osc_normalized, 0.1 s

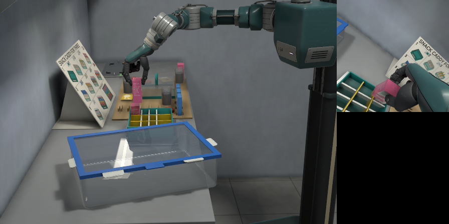R 639 -96 193, -1 0 -100, 96 -28 -1, 24, tips 15 27 125, 24 66 126, 6 66 126, -10 41 64, -21 40 58. Base. Camera 976 1500 644, -26 -91 -33, -96 28 -2

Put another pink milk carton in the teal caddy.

[0.033, 0.047, -0.066, -0.006, 0.000, 0.004, 0.56, 0.000, 0.000, 0.000, 0.000, 0.000, 0.000, 0.000, 0.000, 0.000, 0.000, 0.000, 0.000, 0.000, 0.000, 0.000, 0.000, 0.000, 0.000]
